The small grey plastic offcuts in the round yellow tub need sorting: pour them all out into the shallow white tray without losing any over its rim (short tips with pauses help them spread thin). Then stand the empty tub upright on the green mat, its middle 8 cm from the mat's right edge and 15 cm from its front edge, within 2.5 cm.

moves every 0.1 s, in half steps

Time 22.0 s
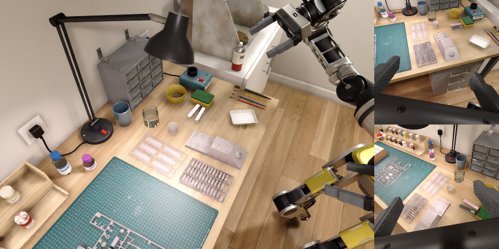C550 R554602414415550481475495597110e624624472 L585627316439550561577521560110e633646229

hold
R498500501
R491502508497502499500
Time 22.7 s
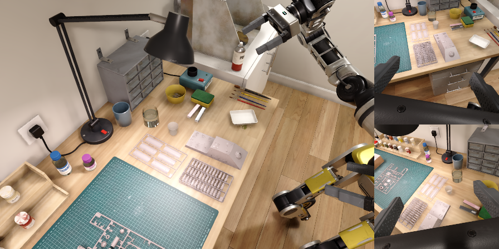C550 R547604420415550483483504598110e622627472 L585627316439550561577521560110e633646229

R427534562477524492500
R417550569478528489500
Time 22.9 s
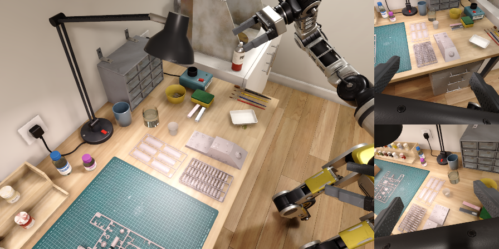C550 R539607427415551486492513599110e621630472 L585627316439550561577521560110e633646229

R410568573478530489500
R407584575481532487500e465544490 Le499500498
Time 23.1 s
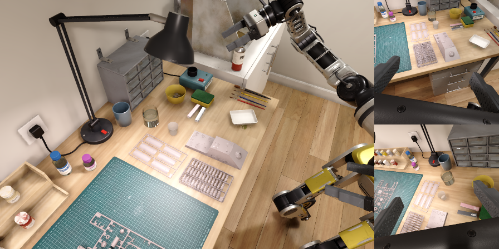C550 R530614435416554491503521598110e617634471 L585627316439550561577521560110e633646229

R408600573485534486500e465538490
R414610567489534485500e464536486
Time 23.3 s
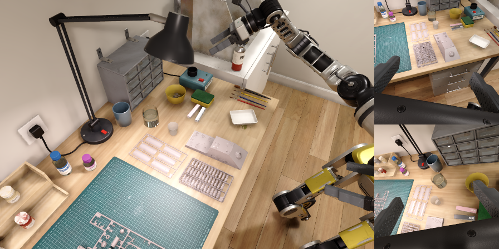C550 R520624443419558498517527595110e614638470 L585627316439550561577521560110e633646229

R420622561495534482500e462538482
R427626555500532484500e460534479
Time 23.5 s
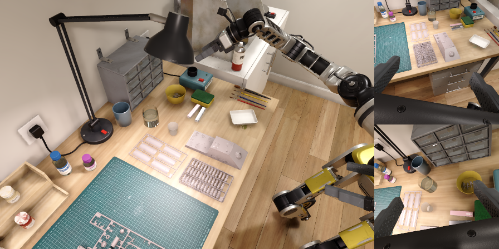C550 R511638450423564506530527591110e610642468 L585627316439550561577521560110e633646229

R436624545506528485500e462530478
R446618539510524485500e461524476
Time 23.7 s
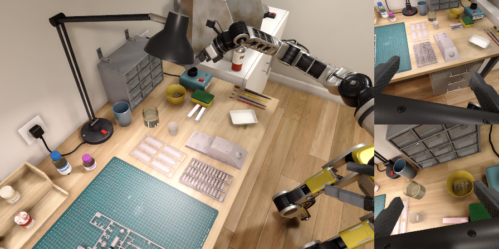C550 R504651455428568515541524588110e605646465 L585627316439550561577521560110e633646229

R456604532515522487500e463520475
R464592525516518488500e467520475
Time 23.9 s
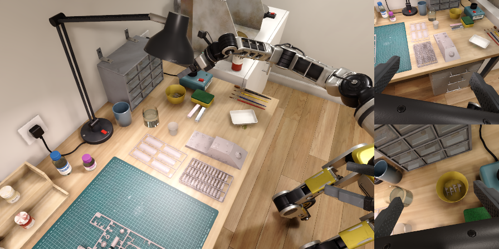C550 R499663458433571524549517586110e601648463 L585627316439550561577521560110e633646229

R470578519517514490500e470516476
R477564515517510493500e475512480
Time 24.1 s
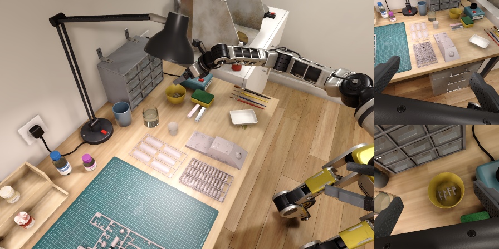C550 R496672461438571532554510584110e598650460 L585627316439550561577521560110e633646229

R484546512516508496500e482506485
R489532509512504498500
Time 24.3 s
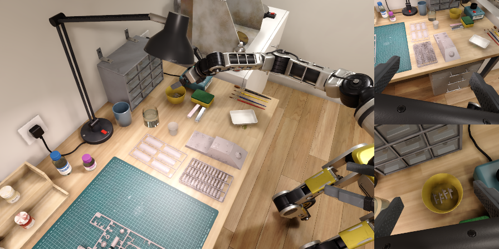C550 R494677462440570538557504582110e596651458 L585627316439550561577521560110e633646229

R491520505508502498500
R497512504
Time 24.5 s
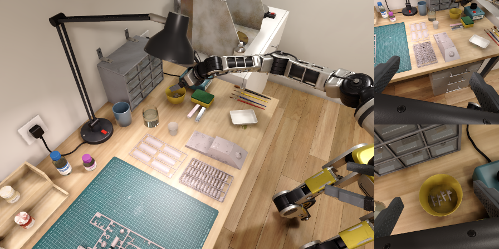C550 R493679463441570541557501582110e595651457 L585627316439550561577521560110e633646229

hold
R500500500
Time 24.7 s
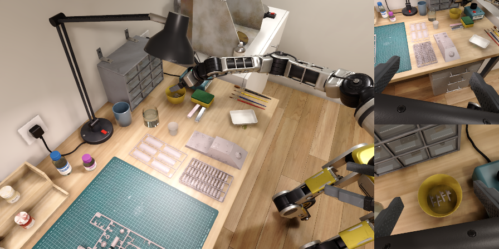C550 R493680463441570541557500582110e595652457 L585627316439550561577521560110e633646229

hold
hold
R494512506
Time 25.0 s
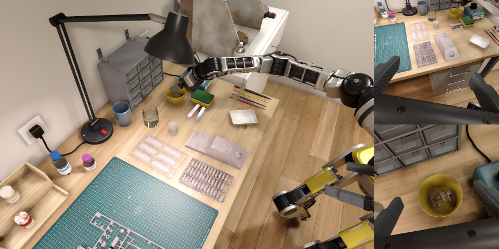C550 R493680463441570541557500582110e595652457 L585627316439550561577521560110e633646229

R485528511
R477552515
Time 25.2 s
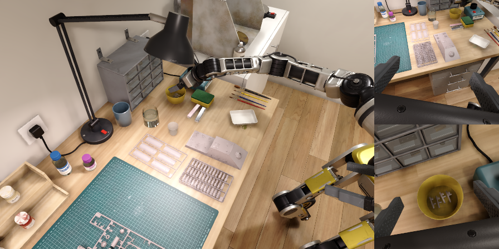C550 R491683464441570541557500582110e594653456 L585627316439550561577521560110e633646229

R472566520
R476566518
